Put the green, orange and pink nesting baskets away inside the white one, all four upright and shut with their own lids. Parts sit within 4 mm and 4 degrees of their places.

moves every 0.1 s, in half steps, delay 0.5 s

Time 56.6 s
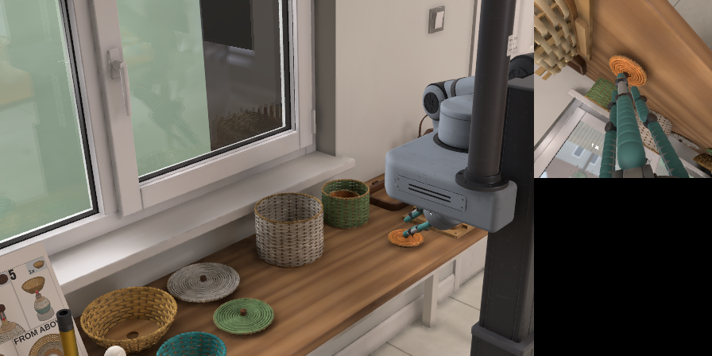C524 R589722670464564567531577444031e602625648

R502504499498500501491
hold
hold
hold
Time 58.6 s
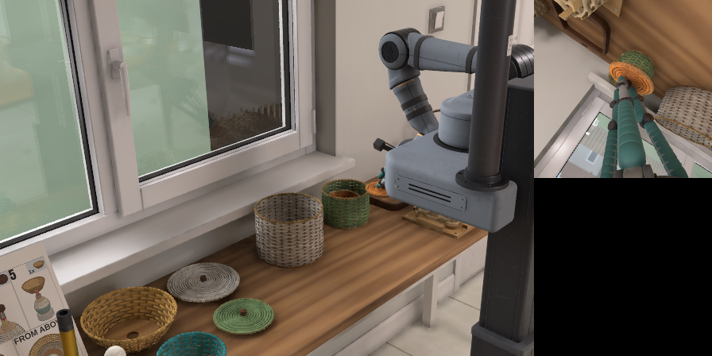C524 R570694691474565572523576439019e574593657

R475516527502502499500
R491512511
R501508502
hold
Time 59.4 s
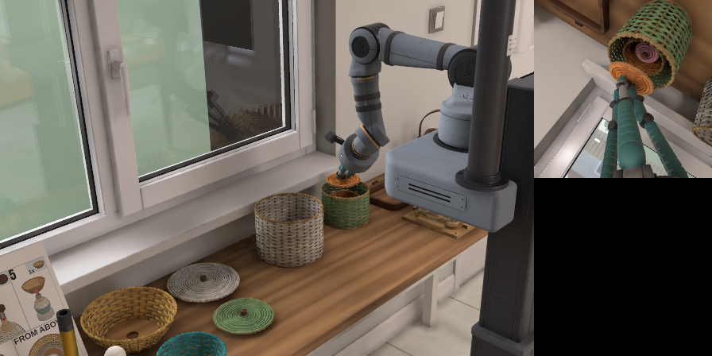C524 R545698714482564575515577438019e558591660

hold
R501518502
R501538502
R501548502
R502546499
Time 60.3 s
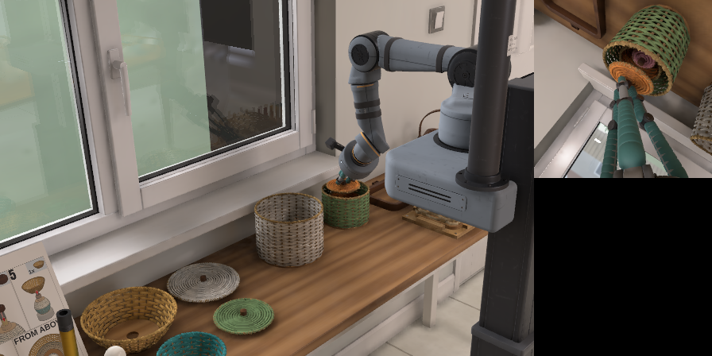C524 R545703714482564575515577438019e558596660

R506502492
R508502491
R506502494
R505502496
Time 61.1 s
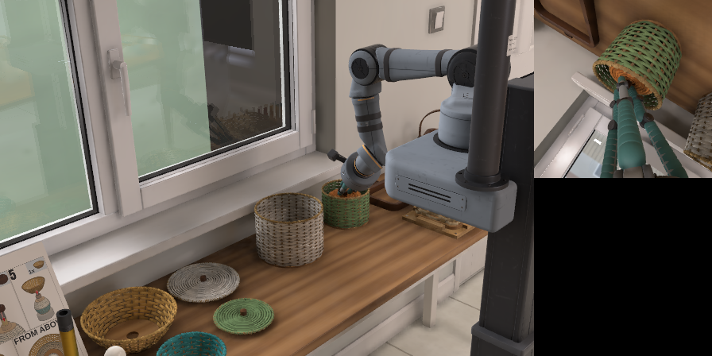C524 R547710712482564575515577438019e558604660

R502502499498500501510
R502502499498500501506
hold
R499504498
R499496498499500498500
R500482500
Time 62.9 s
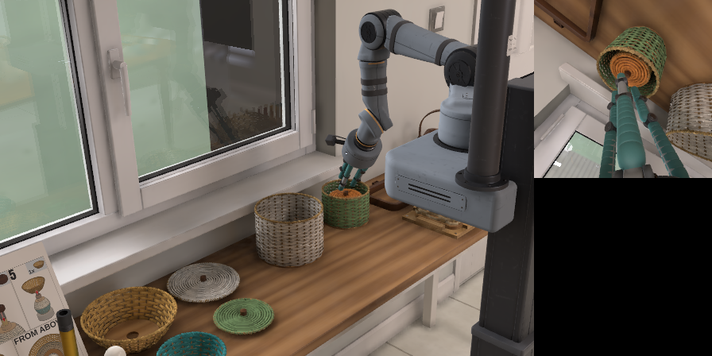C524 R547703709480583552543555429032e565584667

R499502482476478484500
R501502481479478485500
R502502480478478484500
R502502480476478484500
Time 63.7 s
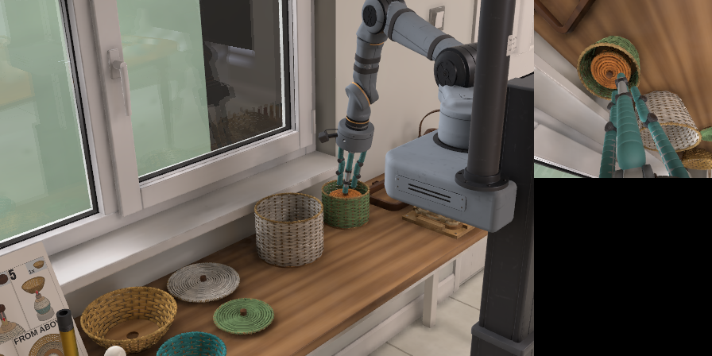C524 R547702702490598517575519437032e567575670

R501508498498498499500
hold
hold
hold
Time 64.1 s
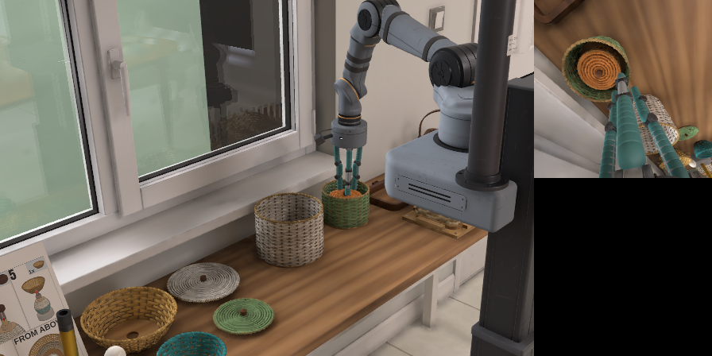C524 R546703698499600502585502447032e564578671

hold
R498516499
R498532499500500500492
R498538499
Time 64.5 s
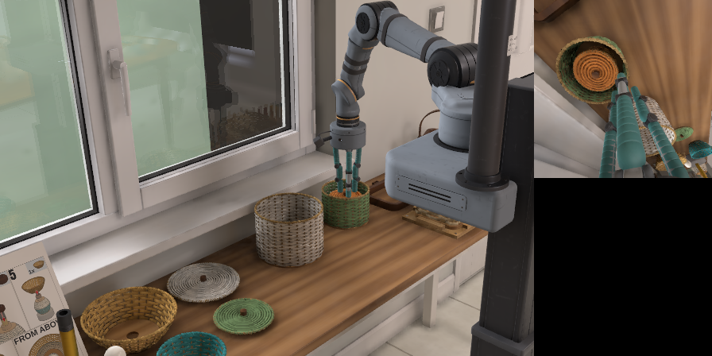C524 R547704697500600500585500448032e563580672

R500534500
R500520500
R500506500
hold
R500500500500500500476
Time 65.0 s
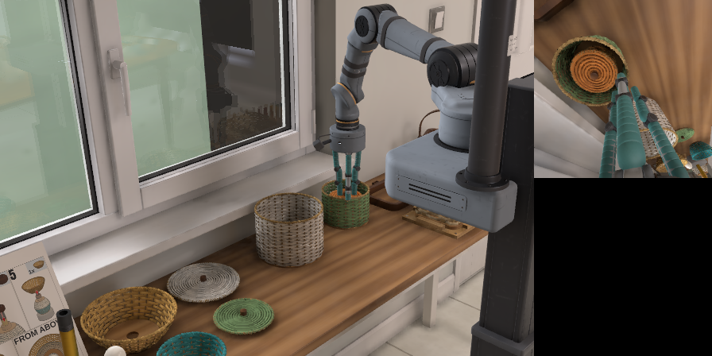C524 R546707697500600499585500448030e562583672

hold
hold
hold
hold
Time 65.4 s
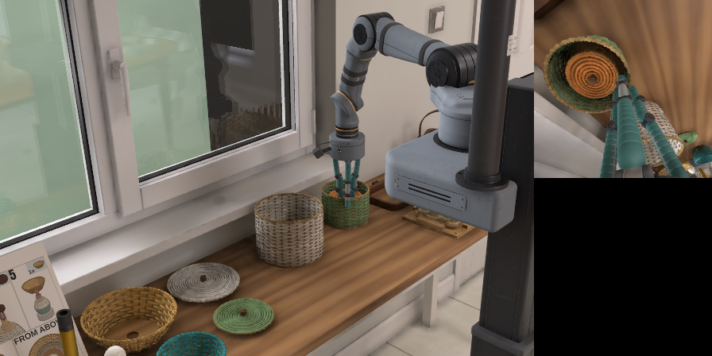C524 R546712697500600499585500448024e561587673

hold
hold
hold
R500496500
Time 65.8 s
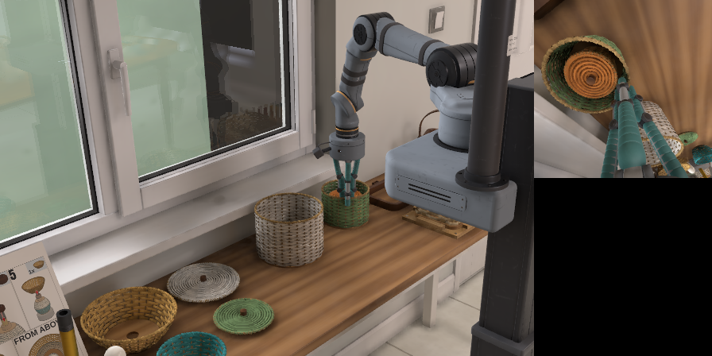C524 R546712697500600499585499448013e561587673

R503484497
R506470494502498499500
R509448489502492499500
R509428483500486500500
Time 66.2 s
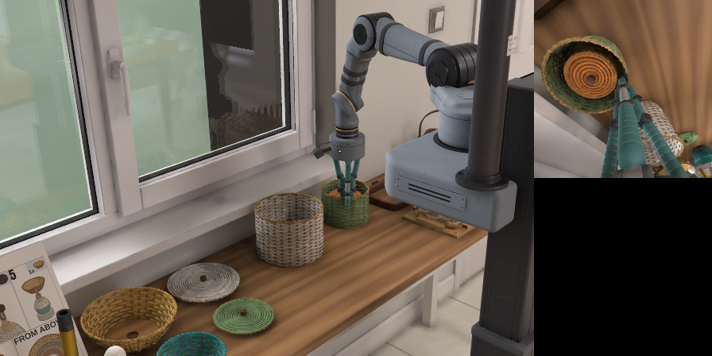C524 R546712697500600499585500448012e561587673

R509410474500478500500
R507398467500470500500
R498396459500468500500e520412448
R486402452499468498500
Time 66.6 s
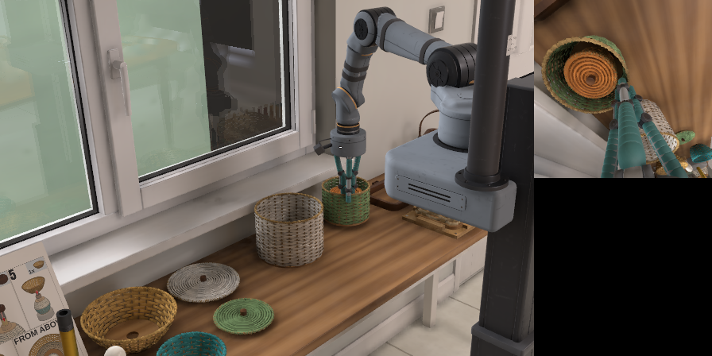C524 R547708696500600500586500449012e562583672

R468414443499466498500
R449430434498466499500
R430452429498466499500
R420474428500466500500
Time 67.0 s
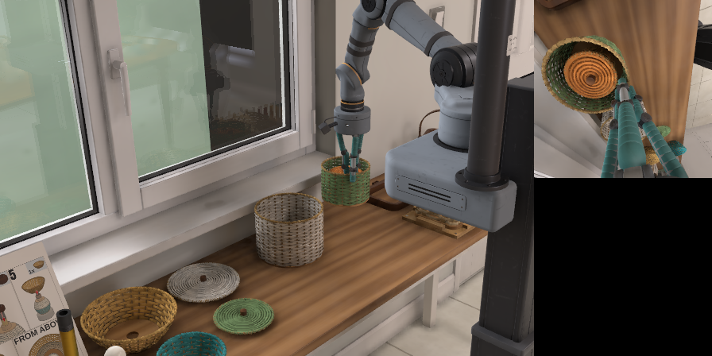C524 R549688690499600500594501466012e565566666

R414490430500466500500
R412498431500468500500
R421504438501472502500
R434508447501476502500
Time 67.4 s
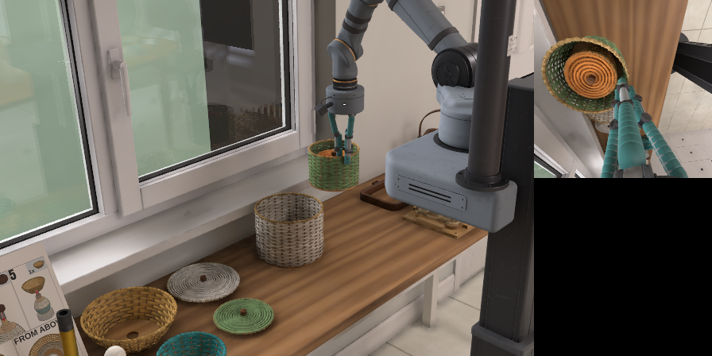C524 R541671677500600500599500489012e565551654

R450510461501486502500
R468514476501494502500
R484514490
R495508497
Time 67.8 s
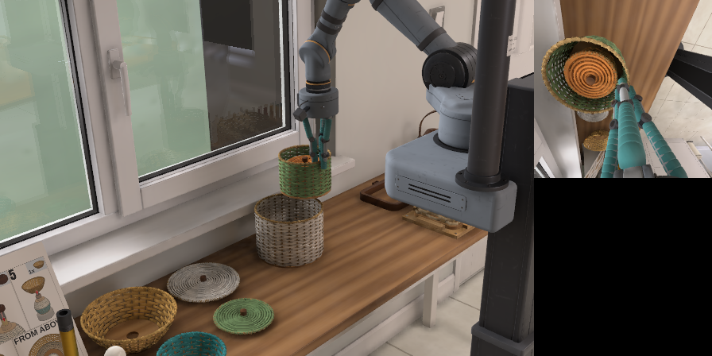C524 R523670662501600500599499514012e552548643

R500502500
R502500499
hold
hold
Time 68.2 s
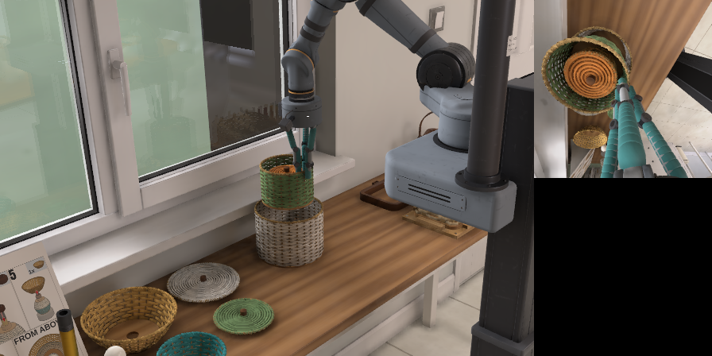C524 R514673654501600500597499523012e543550638

hold
R502514499
R502534499
R500556500
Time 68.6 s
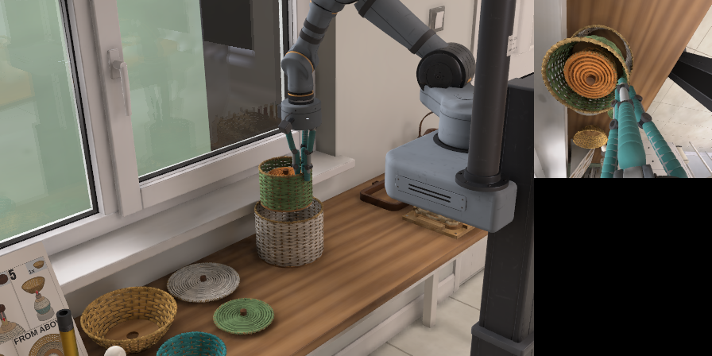C524 R513674654500600500597500523012e542551639

R500570500
R500578500
R500578500
R500578500
R500576500
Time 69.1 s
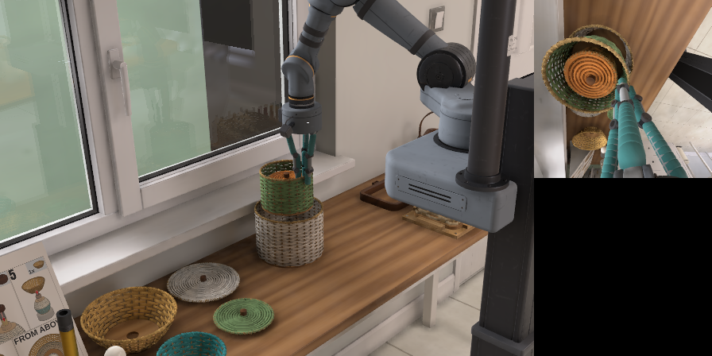C524 R514677654500600500597500523012e541554639

R500564500
R500550500e497548503
R500532500e502532499
R502518499501498502510e499518502
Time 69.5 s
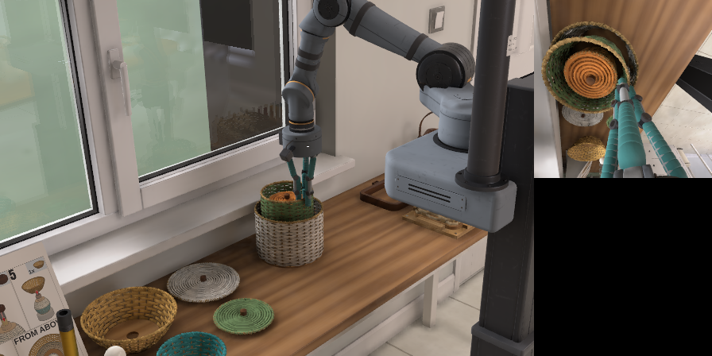C524 R514694654501600500597499523012e534566643

R500506500501498502507
hold
hold
hold
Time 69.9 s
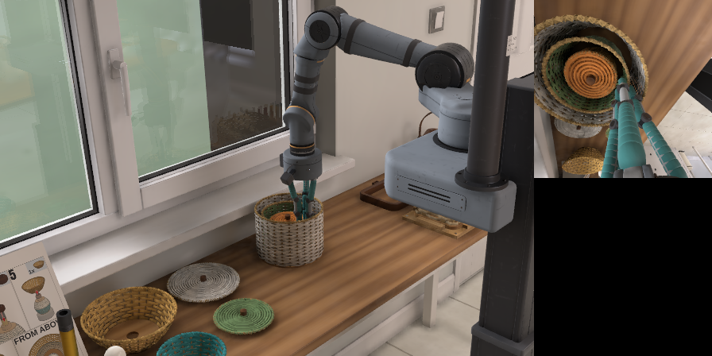C524 R514708654501600500597499523012e530579645

hold
R502482499
R502460499
R500440500
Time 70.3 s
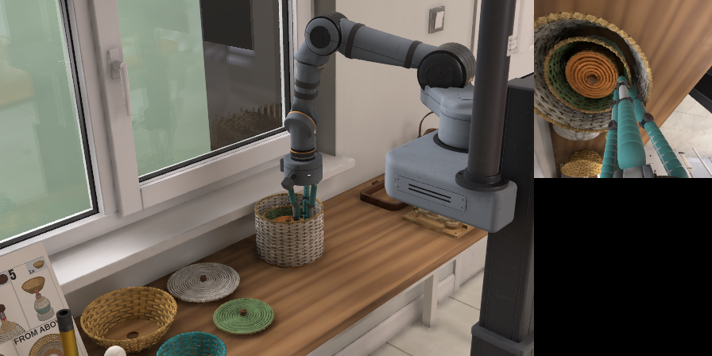C524 R513711654500600500597500524019e530581646

R499432496
R490440482501500502500
R481456464504500505513
R467470439507500515500
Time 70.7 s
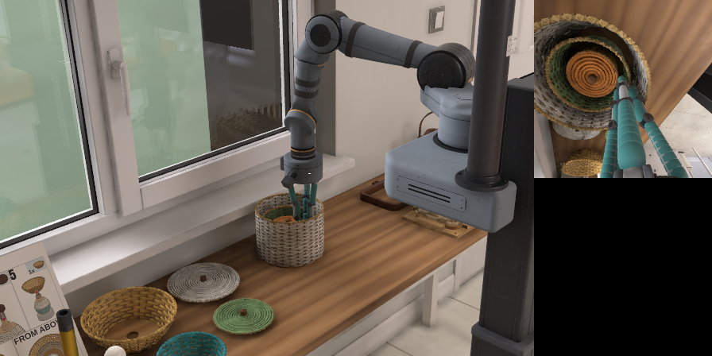C524 R514708654500600500597500524019e531580645

R459480419507500523500
R456488409507500529500
R452492404504500532500
R449496401498500534500
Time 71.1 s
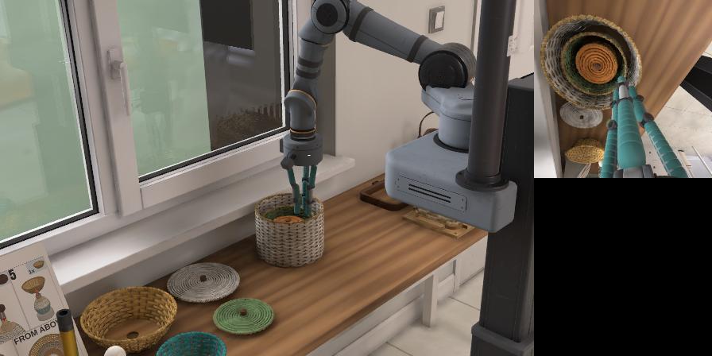C524 R513696652498600501597502524019e534568642

R450496398494498535500
R452502397489498533500
R448510399487496533500
R450524402486496531500
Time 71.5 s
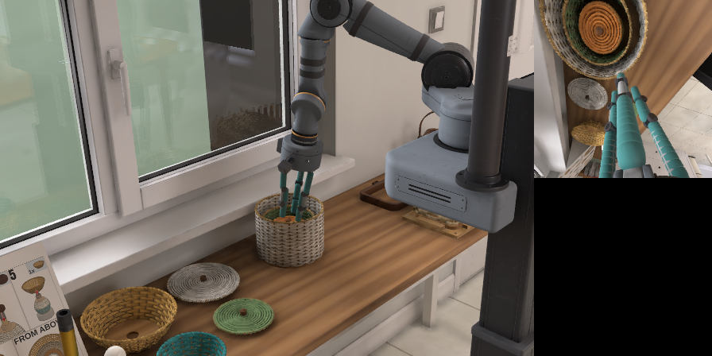C524 R504692635481598506595517524032e532562630

R454534403485496532500
R457552413485496532500
R463568426482496531500
R472584444481496529500
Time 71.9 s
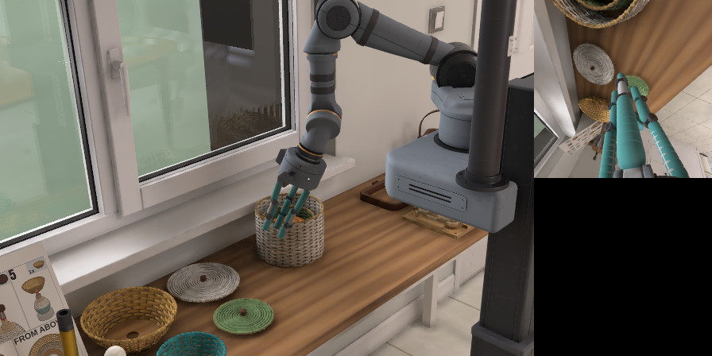C524 R494691613457590502588541523032e532565614

R482590462483494528500
R494580479487496521500
R500562492493498511500
R499538498
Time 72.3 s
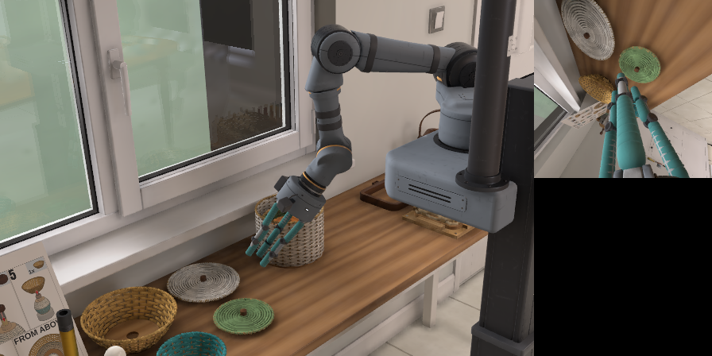C524 R484700593438578492575562521032e530581601

R500522500
R501510502e492512500
hold
R500502500
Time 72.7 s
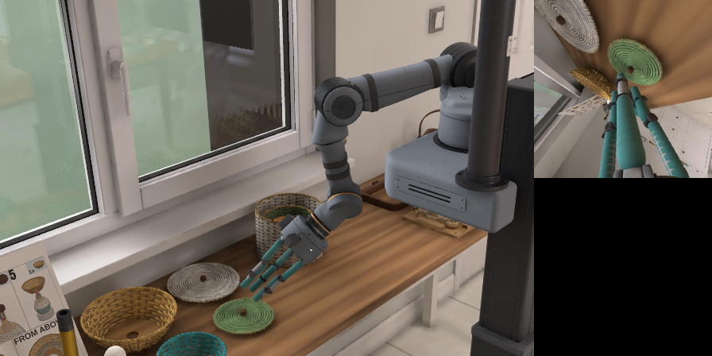C524 R481717586426565483563576515032e532608598

R500502500500500500500
hold
hold
R489510497
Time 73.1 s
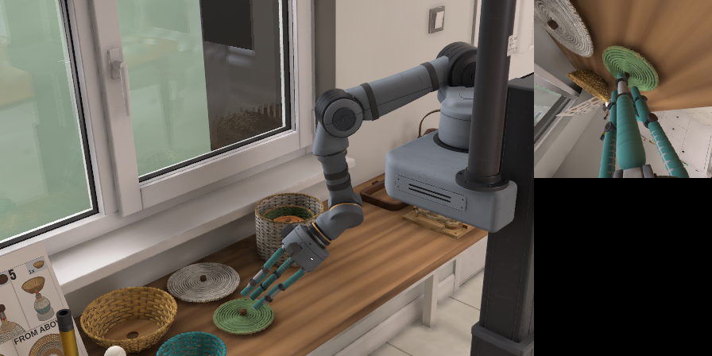C524 R481721586426564482563576515032e532615599

R476520497
R471524494
R474524495500500500495
R484516496
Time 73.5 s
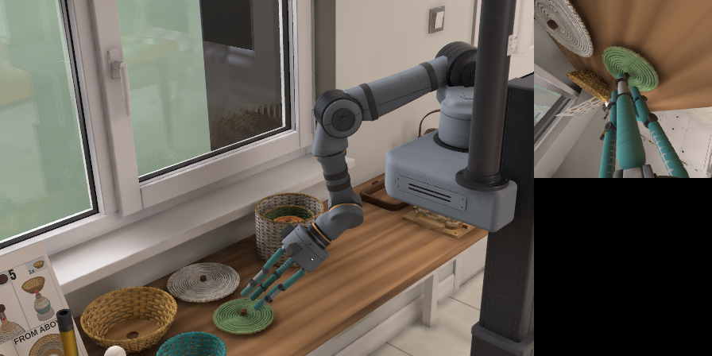C524 R481721586426564482563577515032e532615599

R494510500
R498506501
hold
hold
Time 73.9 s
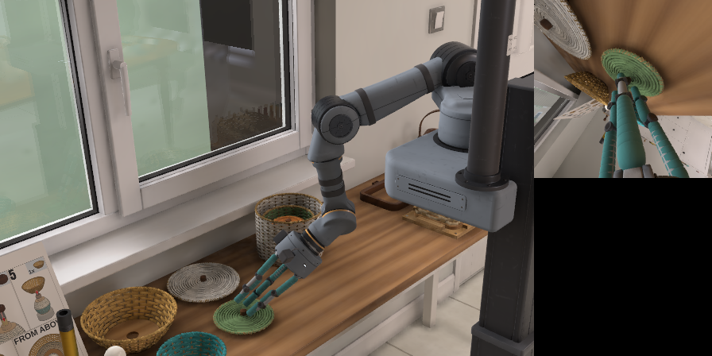C524 R476725585426564482563577515032e530619599

R500506500499500498490
hold
R500504500
hold
R500492500500500500494
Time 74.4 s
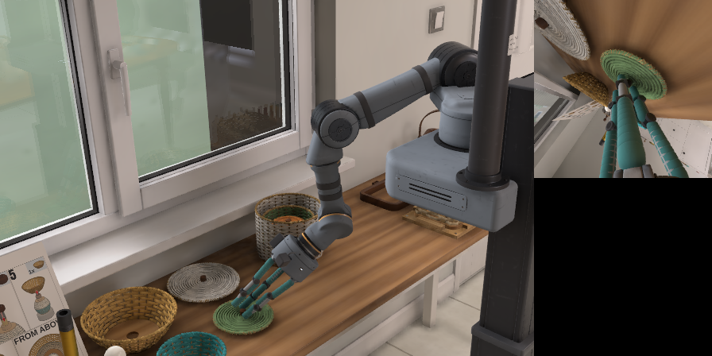C524 R475727585425564482562577515027e530621599

R500474500
R499446504500502500500
R502418508500504500500
R505402515500506500505
